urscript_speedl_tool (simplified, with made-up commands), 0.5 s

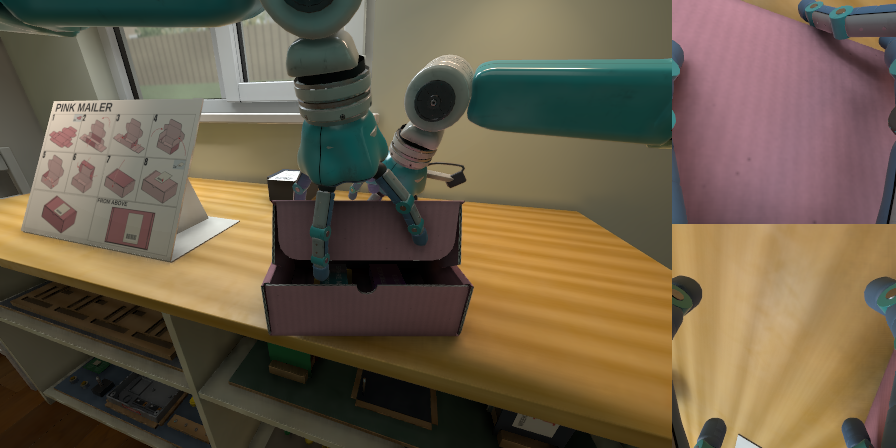R 76 169 411, -20 89 41, -72 15 -68, 117, tips 0 -65 123, 64 0 123, 0 65 124, -65 0 123. L 18 118 270, 14 94 32, 44 -35 83, 126, tips 0 75 122, 75 0 122, 0 -74 122, -79 0 120. Base. Head 0 24. Camera 240, 0 41 91, 100 0 0

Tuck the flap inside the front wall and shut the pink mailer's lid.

right: speedl(in_tool([0.000, 0.000, 0.000, 0.00, 0.01, 0.00]), a=5)
right: rq_move(18)
right: set_thumb([0.000, 0.000, 0.000])
right: set_index([0.003, 0.000, -0.001])
right: set_middle([0.000, 0.000, 0.000])
right: set_ring([0.000, 0.000, 0.000])
left: speedl(in_tool([0.000, 0.000, 0.002, 0.02, 0.00, -0.01]), a=5)
left: rq_move(0)
left: set_thumb([0.000, 0.000, 0.000])
left: set_index([0.000, 0.000, 0.000])
left: set_middle([0.000, 0.000, 0.000])
left: set_ring([0.006, 0.000, 0.003])
set_base([0.000, 0.000, 0.000])
set_head([0.00, 0.00])
